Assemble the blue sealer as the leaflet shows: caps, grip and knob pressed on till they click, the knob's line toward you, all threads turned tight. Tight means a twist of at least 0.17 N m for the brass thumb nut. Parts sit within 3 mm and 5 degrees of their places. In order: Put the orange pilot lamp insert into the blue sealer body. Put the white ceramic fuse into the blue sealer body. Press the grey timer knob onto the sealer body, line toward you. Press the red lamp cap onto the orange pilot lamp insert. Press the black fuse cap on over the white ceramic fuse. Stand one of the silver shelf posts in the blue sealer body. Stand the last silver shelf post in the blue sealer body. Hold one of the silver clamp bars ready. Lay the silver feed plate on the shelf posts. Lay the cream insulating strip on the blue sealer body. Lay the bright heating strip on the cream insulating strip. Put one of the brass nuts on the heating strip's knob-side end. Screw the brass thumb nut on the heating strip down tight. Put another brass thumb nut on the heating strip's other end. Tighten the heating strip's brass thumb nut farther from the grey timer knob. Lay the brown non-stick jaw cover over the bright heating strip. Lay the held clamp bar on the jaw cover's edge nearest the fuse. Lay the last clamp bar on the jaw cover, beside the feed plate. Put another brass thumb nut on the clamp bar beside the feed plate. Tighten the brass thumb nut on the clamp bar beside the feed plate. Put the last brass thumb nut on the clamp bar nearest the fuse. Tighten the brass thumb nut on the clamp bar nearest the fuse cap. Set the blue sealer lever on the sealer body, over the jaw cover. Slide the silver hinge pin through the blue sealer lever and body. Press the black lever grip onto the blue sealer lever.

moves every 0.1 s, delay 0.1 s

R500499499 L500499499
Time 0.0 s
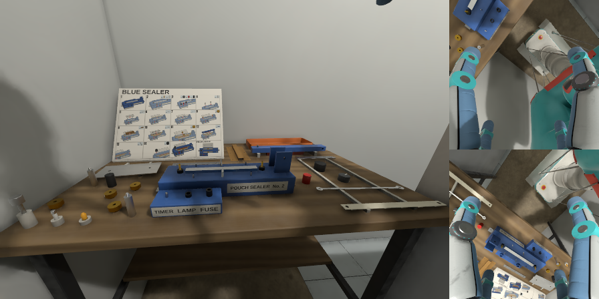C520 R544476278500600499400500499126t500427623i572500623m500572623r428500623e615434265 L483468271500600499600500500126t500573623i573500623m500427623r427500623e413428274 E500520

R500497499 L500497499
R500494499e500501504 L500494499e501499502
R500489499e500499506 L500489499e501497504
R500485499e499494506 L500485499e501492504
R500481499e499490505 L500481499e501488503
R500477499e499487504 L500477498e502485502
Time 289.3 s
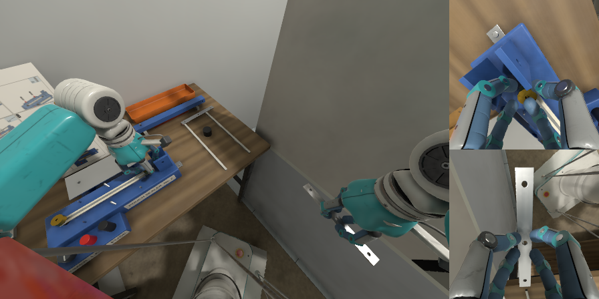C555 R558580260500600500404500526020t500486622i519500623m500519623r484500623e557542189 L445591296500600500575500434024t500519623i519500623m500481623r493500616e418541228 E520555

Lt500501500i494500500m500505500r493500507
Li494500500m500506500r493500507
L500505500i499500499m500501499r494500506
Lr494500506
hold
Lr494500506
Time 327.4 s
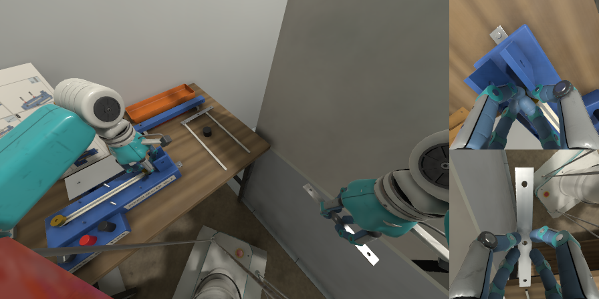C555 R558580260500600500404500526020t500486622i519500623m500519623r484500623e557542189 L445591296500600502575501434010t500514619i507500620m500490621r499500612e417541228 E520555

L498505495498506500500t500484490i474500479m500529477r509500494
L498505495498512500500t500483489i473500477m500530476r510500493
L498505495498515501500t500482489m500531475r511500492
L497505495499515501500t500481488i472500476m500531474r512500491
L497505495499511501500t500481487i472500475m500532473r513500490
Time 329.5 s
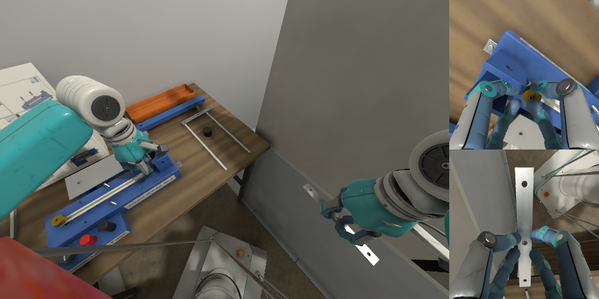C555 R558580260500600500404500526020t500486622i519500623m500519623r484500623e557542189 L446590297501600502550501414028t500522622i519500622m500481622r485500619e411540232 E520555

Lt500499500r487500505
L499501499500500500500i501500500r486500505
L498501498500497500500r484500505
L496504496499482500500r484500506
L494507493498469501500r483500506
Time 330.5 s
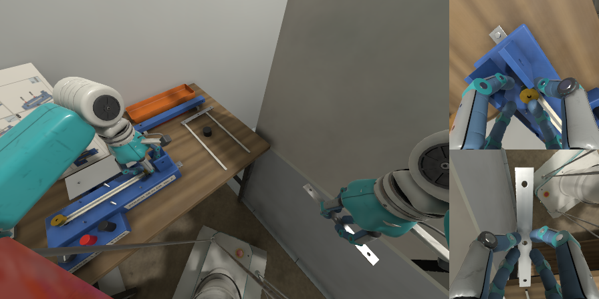C555 R558580260500600500404500526020t500486622i519500623m500519623r484500623e557542189 L445590296500600501574501433034t500524623i525500623m500477623r484500619e418541228 E520555

Lt500494500i494500500r495500505
L498508496t500494500m500506500r497500504
Lt500494500i494500500m500506500r497500505
Lt500499500i494500500m500506500r496500505
Lt500500499i494500500m500506500r496500505
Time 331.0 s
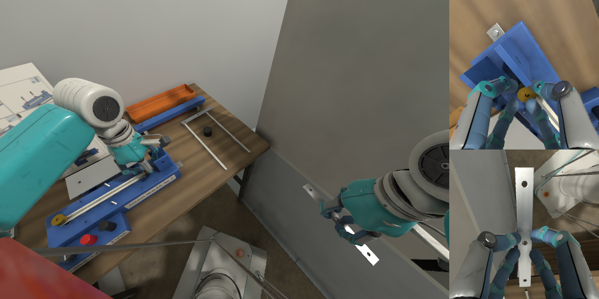C555 R558580260500600500404500526020t500486622i519500623m500519623r484500623e557542190 L445591296500600501575501434022t500519624i519500624m500483624r488500618e418541229 E520555

Li493500500m500506500r496500505
Li493500499m500501499r496500505
Li498500499
Lr496500505
Lt500493497i488500494m500512495r500500502
Lt500482491i473500483m500527484r513500493
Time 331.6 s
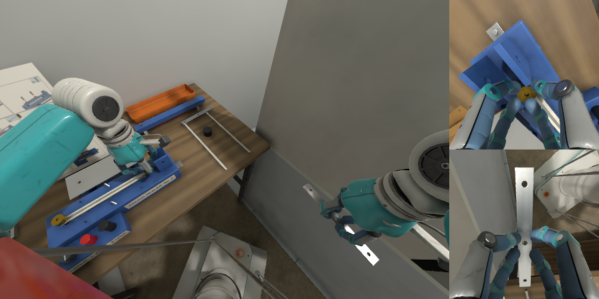C555 R558580260500600500404500526020t500486622i519500623m500519623r484500623e557542190 L444591296500600500575501434021t500520624i515500624m500485624r489500618e418541228 E520555

Lt500474483i462500469m500537471r524500483
Lt500475484m500536471r524500483
L498505495499501500500t500478486i472500476m500532474r512500491
L497506494499506500500t500482489i473500478m500531475r512500492
L497506494499511501500i472500477m500532474r513500491
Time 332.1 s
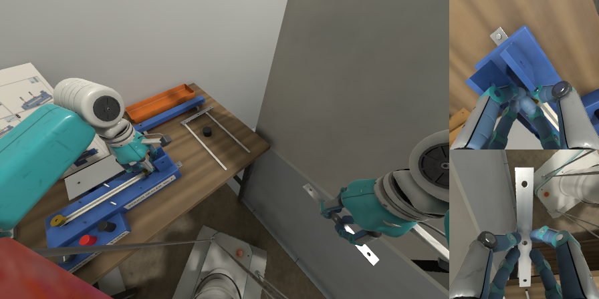C555 R558580260500600500404500526020t500486622i519500623m500519623r484500623e557542189 L445591297501600502574501432009t500513620i506500620m500490622r498500614e418541228 E520555

L497506494498514501500t500481487i471500475m500532472r514500489
L496506495498514501500t500481487i471500474m500533471r516500488
L495506494498511501500t500480486i471500473m500533470r517500487
L494505494499508501500
L494505494499506501500
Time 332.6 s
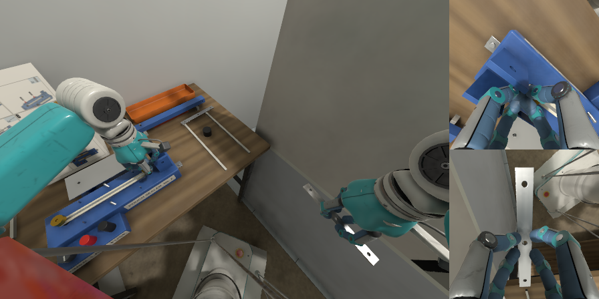C555 R558580260500600500404500526020t500486622i519500623m500519623r484500623e557542189 L446591296501600502558500418007t500512620i505500620m500491622r498500614e414541230 E520555

L493505495498506501500
L493505495498506502500
L493505495499505502500e491498501
hold
L492505495
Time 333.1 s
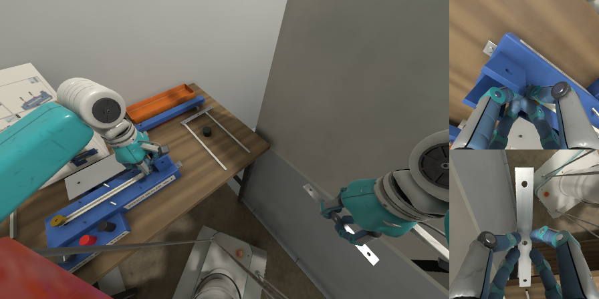C555 R558580260500600500404500526020t500486622i519500623m500519623r484500623e556542189 L447591296502600502550501413007t500511619i505500620m500491621r498500614e411540232 E520555

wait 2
L496501498499501501500t500483489i474500477m500530475r514500490
L500498501500500500500t500494497i489500491m500515489r501500500
L500498502t500507502i510500501m500493499r485500507
L500498501t500513504i518500503m500485502r479500509
Lt500515504
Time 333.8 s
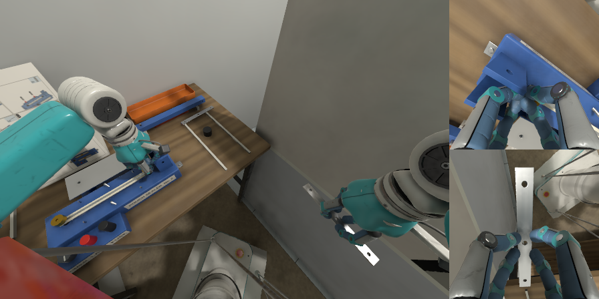C555 R558580260500600500404500526020t500486622i519500623m500519623r484500623e557542189 L447590297502600502550501414011t500513620i508500620m500489620r492500617e412540232 E520555

Lr485500505
Lt500502501r485500505
L499501499t500499500r484500505
Lr484500505
L498502498500497500500i501500500r483500505
